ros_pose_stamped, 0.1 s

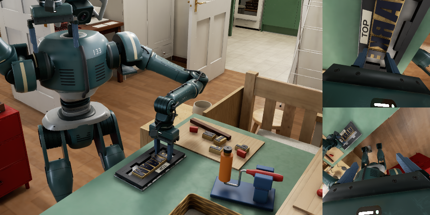R 318 -126 1328, 0 0 -100, 0 -100 0, 110. L 389 212 874, 1 -1 -100, -91 -41 0, 49. Base. Camera 1369 -326 1627, -79 42 -44, 47 88 1
right_pose: {position: {x: 0.3176, y: -0.1259, z: 1.3282}, orientation: {x: -1.000, y: 0.000, z: 0.000, w: 0.001}}
right_gripper: {position: 0.1100}
left_pose: {position: {x: 0.3893, y: 0.2120, z: 0.8741}, orientation: {x: 0.838, y: -0.545, z: 0.006, w: 0.001}}
left_gripper: {position: 0.0487}
base: {forward: 0.0000, left: 0.0000, turn_left: 0.000}

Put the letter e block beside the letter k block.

left_gripper: {position: 0.0637}
base: {forward: -0.0002, left: -0.0001, turn_left: 0.000}
